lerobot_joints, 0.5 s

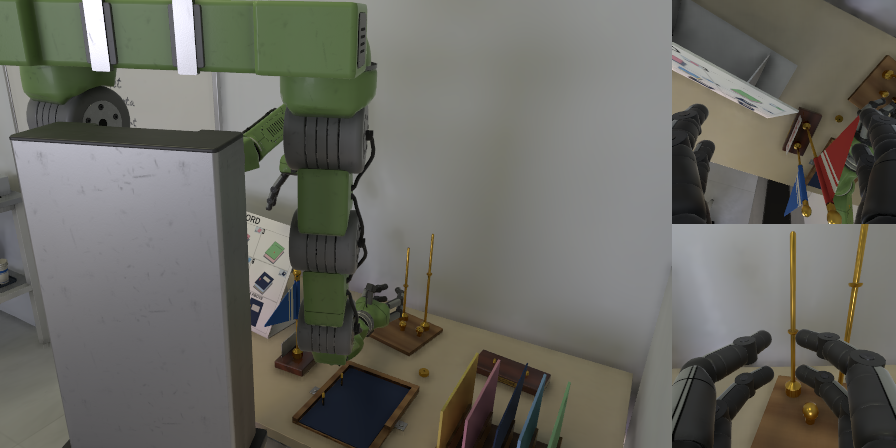R joints -2 -1 -2 61 -130 -44 -111, 587 -277 120, 94 -35 0, -35 -94 0, 20, tips 18 -18 147, 18 18 147, -18 18 147, -18 -18 146. L joints -21 46 29 34 127 139 -122, 636 -19 332, 0 0 -100, 0 -100 0, 126, tips 18 74 147, 18 -74 147, -18 -74 147, -18 74 147. Torso joints 843. Base. Camera -691 -344 815, 92 15 -36, 17 -98 2
{"right_j1.pos": -1.9, "right_j2.pos": -0.5, "right_j3.pos": -2.1, "right_j4.pos": 61.3, "right_j5.pos": -130.3, "right_j6.pos": -44.0, "right_j7.pos": -110.6, "right_grip.pos": 16, "right_thumb_x.pos": 18.4, "right_thumb_y.pos": -17.9, "right_thumb_z.pos": 146.7, "right_index_x.pos": 18.4, "right_index_y.pos": 18.2, "right_index_z.pos": 146.9, "right_middle_x.pos": -18.4, "right_middle_y.pos": 18.2, "right_middle_z.pos": 146.9, "right_ring_x.pos": -18.4, "right_ring_y.pos": -17.8, "right_ring_z.pos": 146.4, "left_j1.pos": -21.3, "left_j2.pos": 46.1, "left_j3.pos": 28.8, "left_j4.pos": 33.7, "left_j5.pos": 126.6, "left_j6.pos": 139.2, "left_j7.pos": -122.0, "left_grip.pos": 100, "left_thumb_x.pos": 18.4, "left_thumb_y.pos": 74.0, "left_thumb_z.pos": 146.6, "left_index_x.pos": 18.4, "left_index_y.pos": -74.1, "left_index_z.pos": 146.5, "left_middle_x.pos": -18.4, "left_middle_y.pos": -74.1, "left_middle_z.pos": 146.5, "left_ring_x.pos": -18.4, "left_ring_y.pos": 74.1, "left_ring_z.pos": 146.5, "t1.pos": 842.9, "forward.pos": 0.0, "left.pos": 0.0, "turn_left.pos": 0.0}

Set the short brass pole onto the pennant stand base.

{"right_j1.pos": 2.9, "right_j2.pos": 7.1, "right_j3.pos": -3.7, "right_j4.pos": 53.7, "right_j5.pos": -138.8, "right_j6.pos": -42.7, "right_j7.pos": -103.9, "right_grip.pos": 16, "right_thumb_x.pos": 18.4, "right_thumb_y.pos": -18.0, "right_thumb_z.pos": 147.3, "right_index_x.pos": 18.4, "right_index_y.pos": 18.3, "right_index_z.pos": 147.0, "right_middle_x.pos": -18.4, "right_middle_y.pos": 18.3, "right_middle_z.pos": 147.0, "right_ring_x.pos": -18.4, "right_ring_y.pos": -17.6, "right_ring_z.pos": 147.0, "left_j1.pos": -21.3, "left_j2.pos": 46.2, "left_j3.pos": 28.6, "left_j4.pos": 33.6, "left_j5.pos": 126.7, "left_j6.pos": 139.0, "left_j7.pos": -122.0, "left_grip.pos": 100, "left_thumb_x.pos": 18.4, "left_thumb_y.pos": 74.0, "left_thumb_z.pos": 146.6, "left_index_x.pos": 18.4, "left_index_y.pos": -74.1, "left_index_z.pos": 146.5, "left_middle_x.pos": -18.4, "left_middle_y.pos": -74.1, "left_middle_z.pos": 146.5, "left_ring_x.pos": -18.4, "left_ring_y.pos": 74.1, "left_ring_z.pos": 146.5, "t1.pos": 842.9, "forward.pos": 0.0, "left.pos": 0.2, "turn_left.pos": 0.0}
